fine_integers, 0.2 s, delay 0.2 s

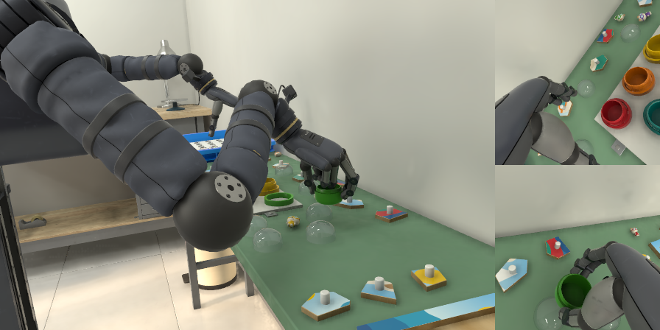R 539 -150 69, 21 20 -96, 70 -72 0, 47, tips 16 14 124, 24 75 125, 6 77 125, -10 43 56, -22 42 51. L 470 310 136, 0 0 -100, -91 42 0, 96, tips 15 12 123, 21 -106 124, 4 -106 125, -13 -107 122, -28 -104 102. Base. Camera 179 -829 301, 27 94 -22, 95 -30 -8
53879,-15016,6859,-27840,-11323,-4177,4687,1590,1382,12443,2393,7467,12548,639,7669,12503,-1002,4266,5569,-2204,4198,5089,47010,30971,13584,-16898,26479,-54,9600,1506,1198,12309,2108,-10568,12423,399,-10623,12529,-1253,-10686,12156,-2815,-10439,10221,0,0,0

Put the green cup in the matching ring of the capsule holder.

50669,-5395,6874,-27114,-12586,-4086,3229,1629,2960,12245,2252,6730,12428,621,6959,12327,-1011,4299,5527,-2168,4198,5086,47011,30984,13592,-16899,26480,-63,9600,1506,1198,12309,2108,-10568,12423,399,-10622,12529,-1253,-10686,12156,-2815,-10439,10221,0,0,6
